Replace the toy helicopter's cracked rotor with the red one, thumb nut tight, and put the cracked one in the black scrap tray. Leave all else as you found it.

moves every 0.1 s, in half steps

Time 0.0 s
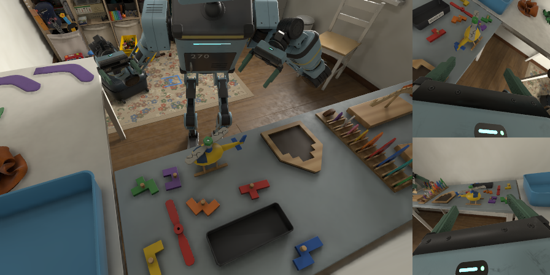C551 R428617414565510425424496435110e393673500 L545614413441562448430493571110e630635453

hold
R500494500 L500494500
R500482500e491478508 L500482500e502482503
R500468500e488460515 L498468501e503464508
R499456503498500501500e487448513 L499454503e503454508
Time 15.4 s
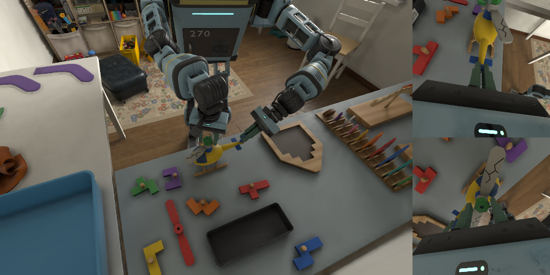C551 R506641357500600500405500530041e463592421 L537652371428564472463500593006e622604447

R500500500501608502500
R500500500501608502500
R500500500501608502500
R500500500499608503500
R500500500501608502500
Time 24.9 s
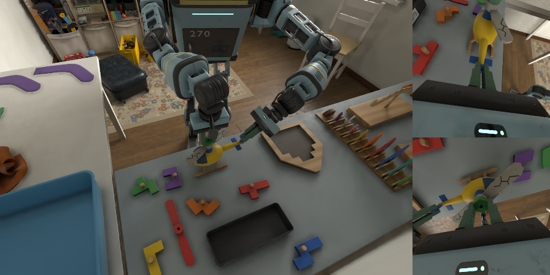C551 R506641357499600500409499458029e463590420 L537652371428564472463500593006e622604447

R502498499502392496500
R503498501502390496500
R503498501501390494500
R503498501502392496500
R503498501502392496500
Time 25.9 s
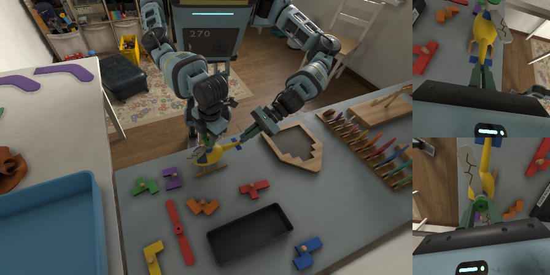C551 R506641356500600499577500436029e462589420 L538652371428564472463500593006e622604448

R501498502502392499500
R501496502502390499500
R501496502502390499500
R501496502502400499500
R501496502502436499500
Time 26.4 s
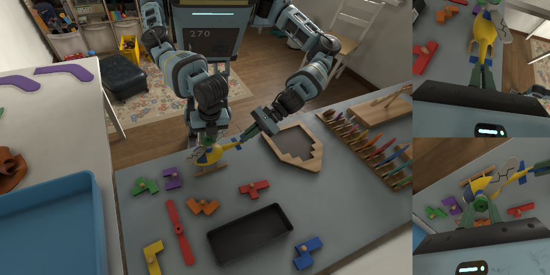C551 R506641356500600499597501524029e462588420 L537652371428564472463500593006e622604448

hold
R501498502502496499500
hold
R501498502502500499512
hold
hold
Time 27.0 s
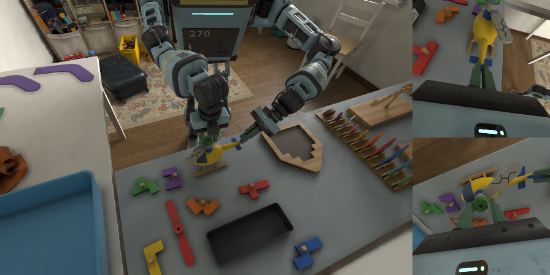C551 R506641356500600500596500529041e462588420 L537652371428564472463500593006e622604448

hold
R498500501500508500500
R500500500500546500500
R499500498501586502500
R500502500501604502500
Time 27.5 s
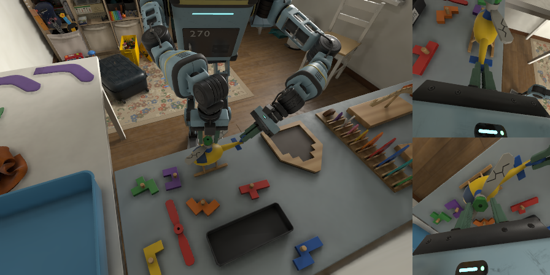C551 R506641356500600500600500497041e463588420 L537652371428564472463500593006e622604448

R500500500500606500500
R498500501500608500500
R498500501501608502500
R500500500501610502500
R500500500501610502500
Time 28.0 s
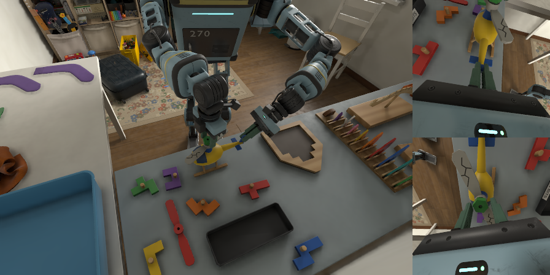C551 R506641357500600500551500414041e463588420 L537652371428564472463500593006e622604447

R500500500500608500500
R500500500498608501500
R500500500499608503500e502510503
R500500500501608502500
R500502500501608502500
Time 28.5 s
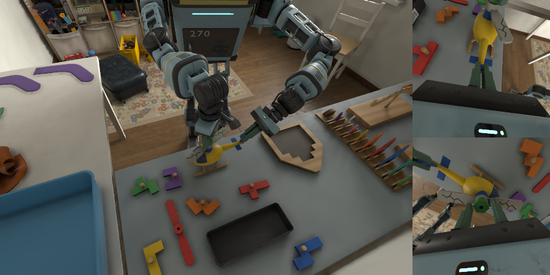C551 R506641357500600500455500411041e463590420 L537652371428564472463500593006e622604447

R498500501501608502500
R501500502500608500500
R500500500498608501500
R499500498499610503500
R500500500501610502500
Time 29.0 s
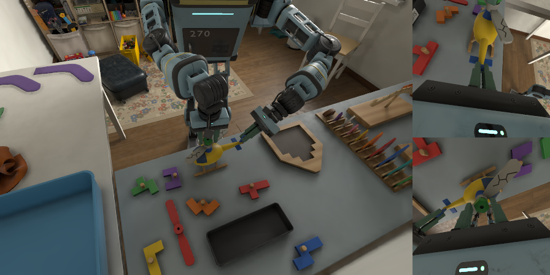C551 R506641357500600500402500480041e463590421 L537652371428564472463500593006e622604447

R501500502501608502500
R500500500501608502500
R500500500500608500500
R500500500498608501500
R498502501501608502500e506510501
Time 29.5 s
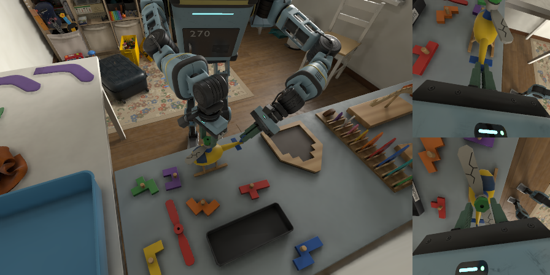C551 R506641356500600500439500579041e463591421 L537652371428564472463500593006e622604447

R500500500501608502500
R501500502501608502500
R500500500501602502500
R500500500500564500500
R500500500500524500500
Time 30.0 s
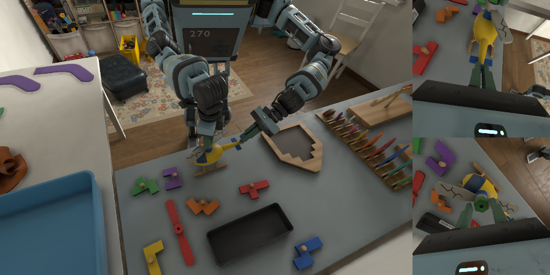C551 R506641356500600500522500598041e464593421 L537652371428564472463500593006e622604447

hold
R500500500500498500477
hold
hold
hold
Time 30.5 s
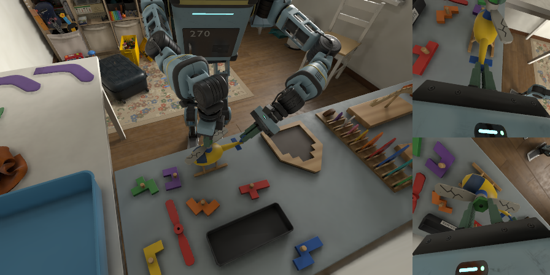C551 R506641357500600500523500597029e464593421 L537652371428564472463500593006e622604447

R500500500500494500500
R500500500500456500500
R500500500500414500500
R499500498499396498500
R499500498499392498500
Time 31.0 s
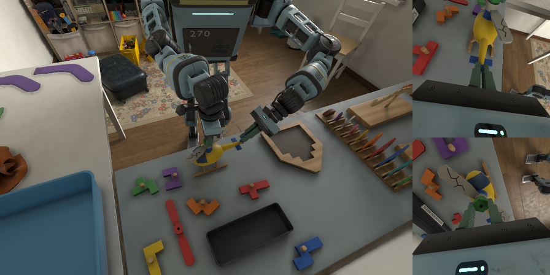C551 R506641357500600500471500596029e464592421 L537652371428564472463500593006e622604447

R499500498499392498500
R499500498499392498500
R501500497501392497500
R501500497501392497500
R501500497500392496500
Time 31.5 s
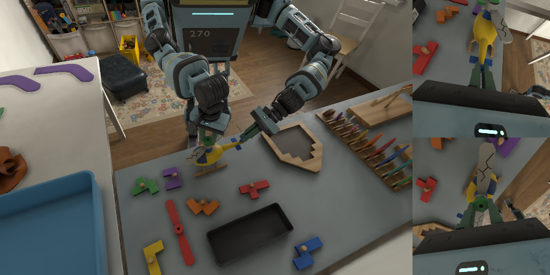C551 R506641357499600500404499528029e464590421 L537652371428564472463500593006e621604447

R501500497500390496500
R501500497500390496500
R503500498501392497500
R503498498502392496500
R502498499501392494500
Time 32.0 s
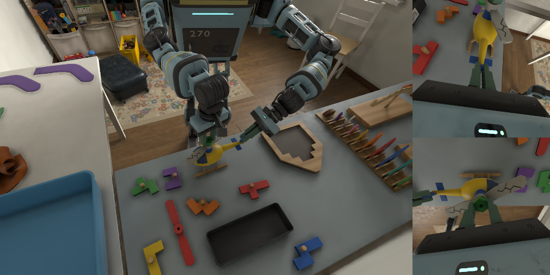C551 R505641357498600500425499433029e463589420 L537652371428564472463499593006e622604447

R503500501501390494500
R503498501502390496500
R503498501502392496500
R503498501502392496500e503502501
R503498501502392496500
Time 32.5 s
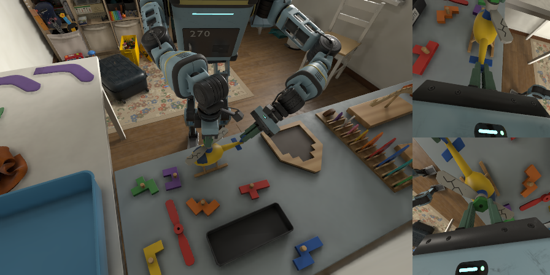C551 R505641356499600499517499401029e462589420 L538652371428564472463500593006e622604448

R504498502502392496500
R504498502502390499500
R502498503502390499500
R502498503502390499500
R501498502502392499500
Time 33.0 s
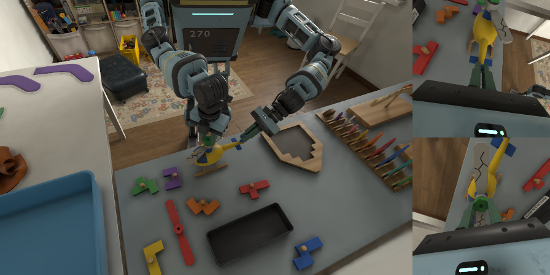C551 R506641356500600499592500462029e461588420 L538652371428564472463500593006e622604448

R501498502502392499500
R501498502502398499500
R501498502502436499500
R501498502502476499500
hold
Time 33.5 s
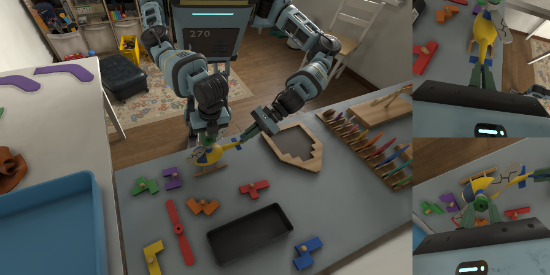C551 R506641356500600499596501529029e461588420 L538652371428564472463500593006e622604448

hold
R501498502502500499513
hold
hold
hold
